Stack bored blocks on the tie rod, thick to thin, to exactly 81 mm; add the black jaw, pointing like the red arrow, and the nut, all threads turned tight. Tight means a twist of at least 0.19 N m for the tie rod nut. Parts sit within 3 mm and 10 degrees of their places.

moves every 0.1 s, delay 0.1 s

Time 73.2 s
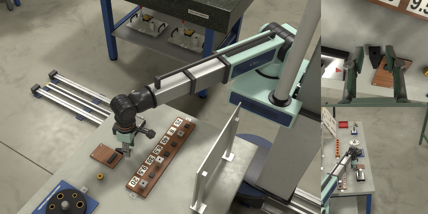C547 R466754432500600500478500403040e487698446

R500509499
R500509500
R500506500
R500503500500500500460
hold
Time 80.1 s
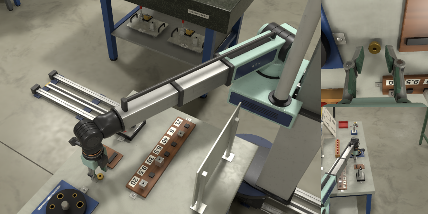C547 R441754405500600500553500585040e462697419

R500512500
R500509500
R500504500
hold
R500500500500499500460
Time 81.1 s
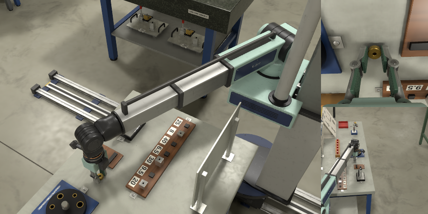C547 R441757405500600500552500585024e462700419

R501478502
R505465511500497500500
R509456522500492500500
R515455536500487500500
R520457546500483500500
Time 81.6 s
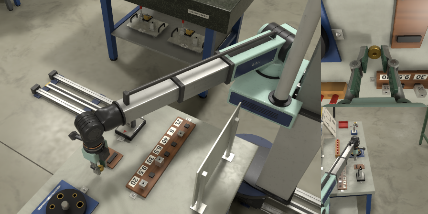C547 R444743411500600500546500589024e464688424

R523462553500480500500
R524466556500479500500
R525469558500478500500
R525472559500478500500
R526473560500478500500
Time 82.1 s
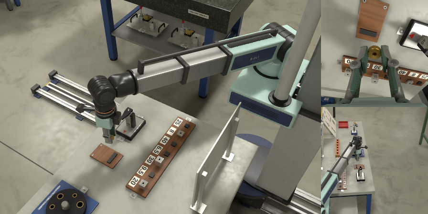C547 R453728434500600499517501599024e475676447

R526475560501478500500
R525478559501478500500
R523482556501479500500
R518490544500483499500
R513498530500489499500
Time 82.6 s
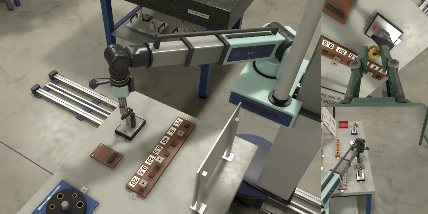C547 R463720458500600499486501599024e485669469

R507501515501494500500
hold
hold
R500500500
hold
hold
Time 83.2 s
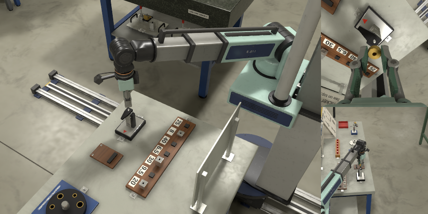C547 R465720462500600500480500598024e487669472

R500508500
R500516500
R500520500
R500518500
R500515500
R500511500
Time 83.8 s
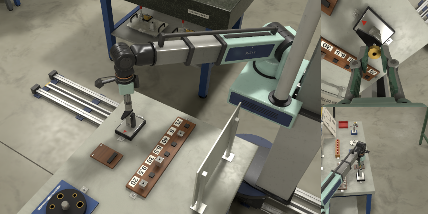C547 R465726462500600500481500598024e488675472

R500507500
R500503500500504500500
R500501500499523500500
R500501500499546500500
R500501500499563500500
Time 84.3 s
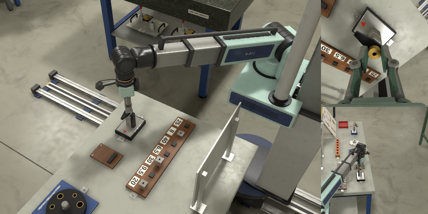C547 R465728462500600500494500600024e488676472

R500501500500570500500
R500501500500571500500
R500501500500571500500
R500501500500572500500
R500501500500572500500
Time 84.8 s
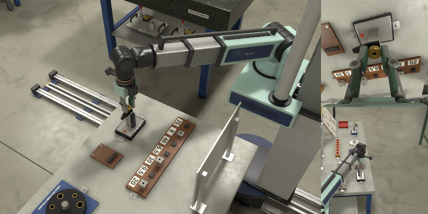C547 R465728462500600500581500559024e488676472

R500501500500572500500
R500501500500571500500
R500501500500571500500
R500501500500572500500
R500501500500572500500
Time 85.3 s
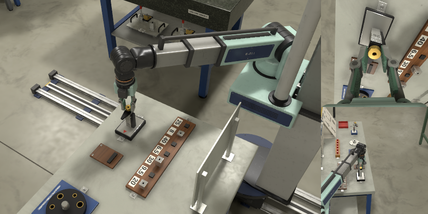C547 R465728462500600500591500460024e487676472

R500501500500572500500
R500501500500572500500
R500501500500572500500
R500501500500572500500
R500501500500572500500
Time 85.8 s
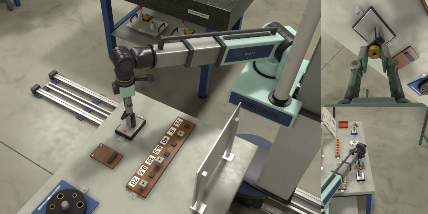C547 R465728462500600500510500401024e487676472

R500501500500571500500
R500501500500571500500
R500501500500572500500
R500501500500572500500
R500501500500572500500
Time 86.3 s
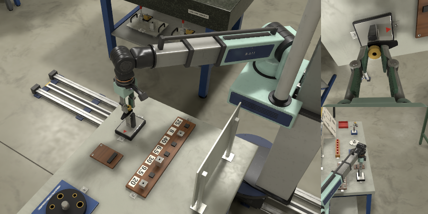C547 R465728462500600500419500441024e487676472

R500501500500572500500
R500501500500572500500
R500501500500572500500
R500501500500571500500
R500501500500568500500
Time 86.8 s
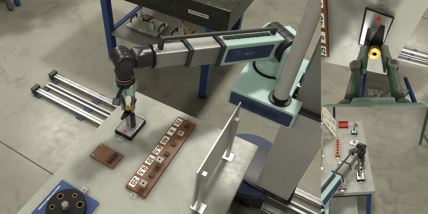C547 R465728462500600500409500541024e487676472

R500501500500548500500
R500501500500526500500
hold
hold
hold
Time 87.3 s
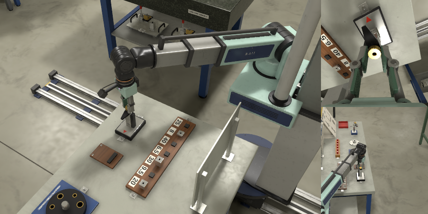C547 R465729462500600500442500582024e487676472

R500501500500500500510
R500501500500500500508
hold
hold
R500499500500496500500
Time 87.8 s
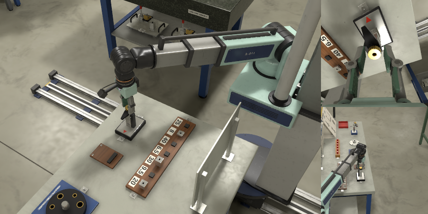C547 R465729462500600500443500582032e487677472

R500499500500476500500
R500500500500454500500
R500500500500437500500
R500500500500431500500
R500500500500429500500
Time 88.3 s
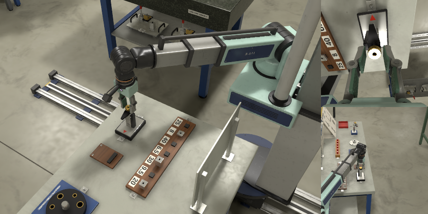C547 R465729462500600500410500543032e487676472

R500500500500428500500
R500500500500428500500
R500500500500428500500
R500500500500428500500
R500500500500428500500
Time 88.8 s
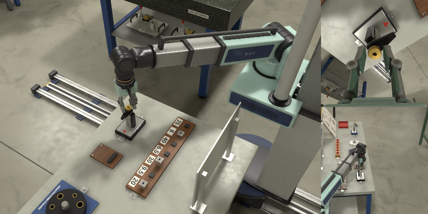C547 R465729462500600500418500443032e487676472

R500500500500429500500
R500500500500429500500
R500500500500429500500
R500500500500428500500
R500500500500428500500
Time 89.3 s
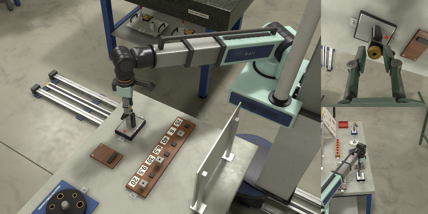C547 R465729462500600500508500400032e487676472

R500500500500428500500
R500500500500428500500
R500500500500428500500
R500500500500429500500
R500500500500429500500
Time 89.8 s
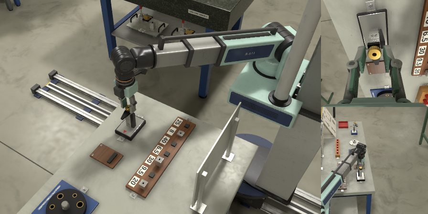C547 R465729462500600500590500457032e487676472

R500500500500429500500
R500500500500428500500
R500500500500428500500
R500500500500432500500
R500500500500452500500
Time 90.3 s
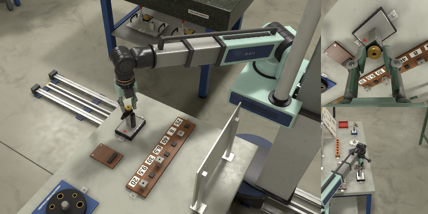C547 R465729462500600500582500557032e487676472

R500500500500474500500
hold
hold
hold
hold
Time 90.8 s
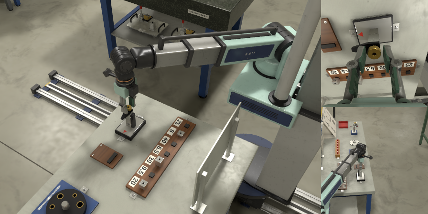C547 R465729462500600500560500580032e487676472

R500500500500500500468
hold
hold
hold
R500500500500513500500
R500500500500535500500
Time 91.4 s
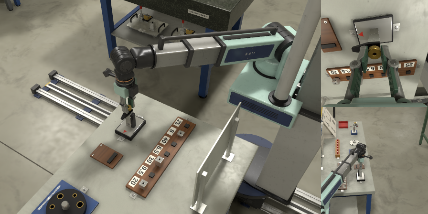C547 R465729462500600500560500580024e487676472

R500500500500556500500
R500500500500567500500
R500500500500570500500
R500500500500571500500
R500500500500572500500
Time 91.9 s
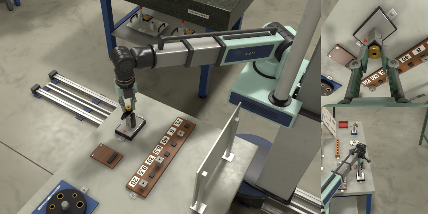C547 R465729462500600500599500510024e487676472

R500500500500572500500
R500500500500572500500
R500500500500572500500
R500500500500572500500
R500500500500571500500
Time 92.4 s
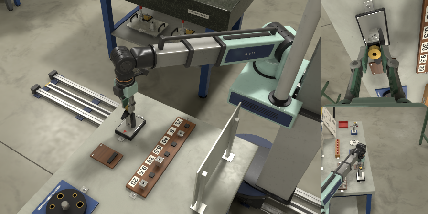C547 R465729462500600500558500419024e487676472

R500500500500571500500
R500500500500572500500
R500500500500572500500
R500500500500572500500
R500500500500572500500
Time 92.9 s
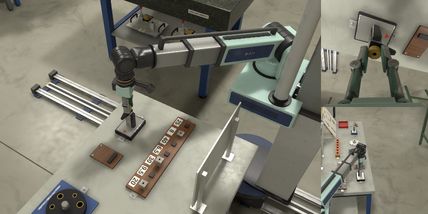C547 R465729462500600500459500409024e487676472

R500500500500572500500
R500500500500572500500
R500500500500571500500
R500500500500571500500
R500500500500571500500
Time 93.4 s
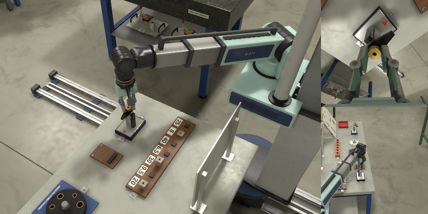C547 R465729462500600500401500490024e487676472

R500500500500572500500
R500500500500572500500
R500500500500560500500
R500500500500537500500
hold
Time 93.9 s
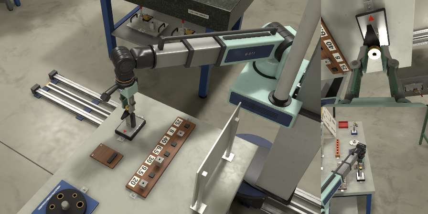C547 R465729462500600500436500577024e487676472

hold
hold
hold
R500500500500500500510
R500500500500500500508
hold
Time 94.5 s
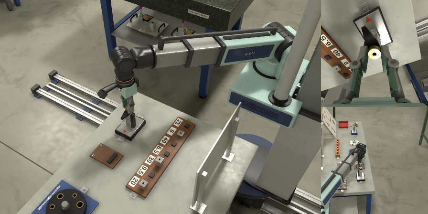C547 R465729462500600500442500581032e487676472

hold
R500500500500488500500
R500500500500465500500
R500500500500445500500
R500500500500433500500
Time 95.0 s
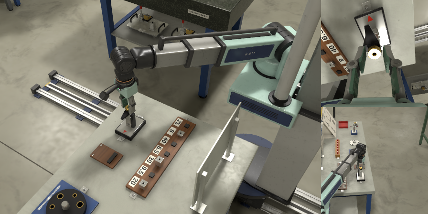C547 R465729462500600500420500560032e487676472

R500500500500430500500
R500500500500428500500
R500500500500428500500
R500500500500428500500
R500500500500428500500
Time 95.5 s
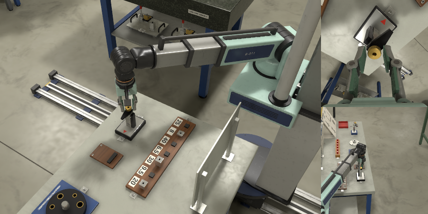C547 R465729462500600500408500461032e487676472

R500500500500428500500
R500500500500429500500
R500500500500429500500
R500500500500429500500
R500500500500428500500
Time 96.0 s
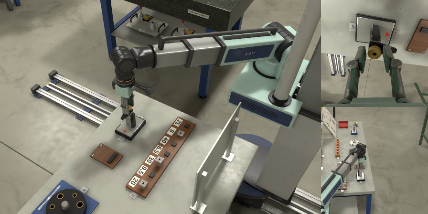C547 R465729462500600500487500401032e488676472

R500500500500428500500
R500500500500428500500
R500500500501428500500
R500500500501428500500
R500500500500429500500
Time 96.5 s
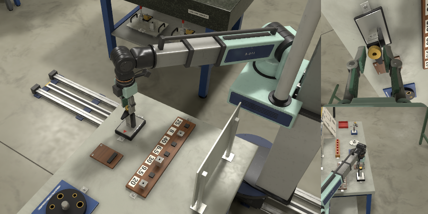C547 R465729462500600500580500439032e487676472

R500500500500429500500
R500500500500429500500
R500500500500428500500
R500500500500428500500
R500500500500428500500
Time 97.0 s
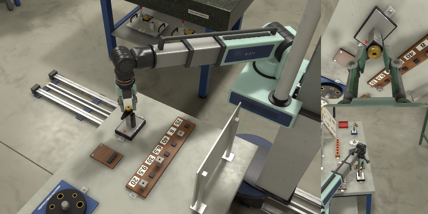C547 R465729462500600500592500538032e487676472

R500500500500428500500
R500500500500428500500
R500500500500441500500
R500500500500463500500
hold
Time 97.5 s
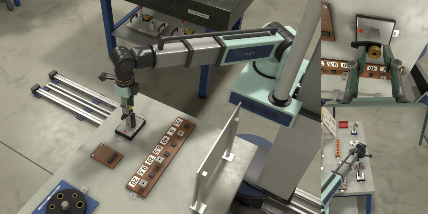C547 R465729462500600500526500597032e487676472

hold
hold
hold
R500500500500500500468
hold
hold
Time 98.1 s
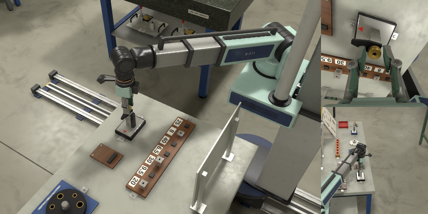C547 R465729462500600500522500598026e487676472

hold
R500500500500513500500
R500500500500535500500
R500500500500556500500
R500500500500567500500
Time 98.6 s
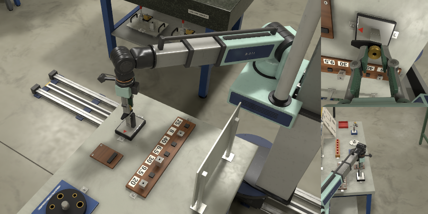C547 R465729462500600500543500590024e487676472

R500500500500571500500
R500500500500571500500
R500500500500572500500
R500500500500572500500
R500500500500572500500
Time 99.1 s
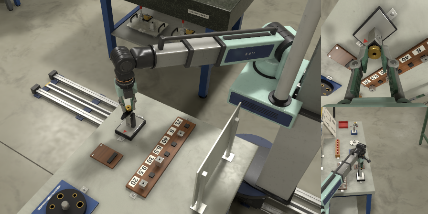C547 R465729462500600500599500510024e487676472

R500500500500572500500
R500500500500571500500
R500500500500572500500
R500499500500572500500
R500499500500572500500
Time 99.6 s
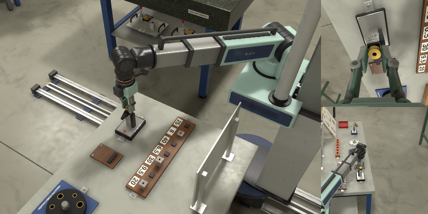C547 R465729462500600500559500419024e487677472

R500499500500571500500
R500499500500571500500
R500499500500572500500
R500499500500572500500
R500499500500572500500
